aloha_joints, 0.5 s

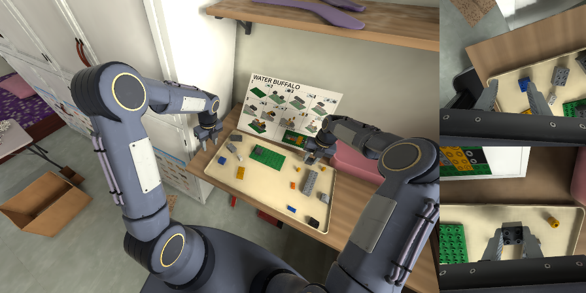R joints -2 54 0 66 -23 62 15, 605 -198 879, 0 0 -100, -3 -100 0, 31. L joints -4 26 -6 100 -22 56 71, 465 243 951, 0 0 -100, 86 -52 0, 47. Torso joints 512. Base. Camera 44 27 1520, 58 23 -78, 37 -93 0
[-0.074, 0.461, -0.097, 1.738, -0.377, 0.975, 1.234, 0.42, -0.034, 0.948, -0.005, 1.160, -0.394, 1.077, 0.261, 0.28, 0.512, 0.000, 0.000, 0.000]

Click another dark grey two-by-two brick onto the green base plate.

[-0.074, 0.462, -0.097, 1.737, -0.377, 0.975, 1.234, 0.42, -0.261, 0.988, -0.029, 1.223, -0.366, 1.047, 0.595, 0.19, 0.512, 0.000, 0.000, 0.000]
